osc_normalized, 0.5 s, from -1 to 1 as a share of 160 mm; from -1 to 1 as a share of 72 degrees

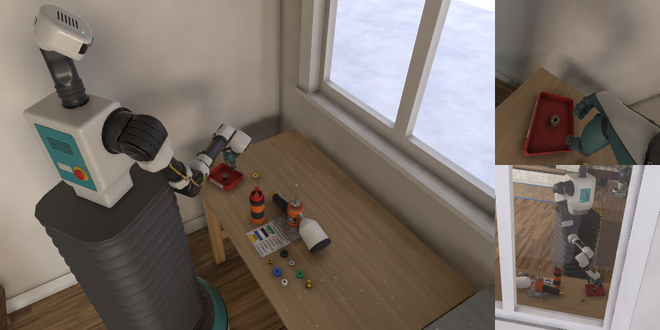R 524 -113 92, 0 0 -100, 64 77 0, 39, tips 15 20 124, 24 73 126, 6 74 125, -10 40 62, -21 39 56. Base. Camera -555 -799 1213, 65 36 -66, 45 -89 -5

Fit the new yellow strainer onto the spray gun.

[0.255, -0.507, -0.172, -0.001, -0.004, -0.373, 0.19, 0.000, 0.000, 0.000, 0.000, 0.000, 0.000, 0.000, 0.000, 0.000, 0.001, 0.000, 0.010, 0.003, -0.002, 0.022, 0.000, 0.000, 0.000]
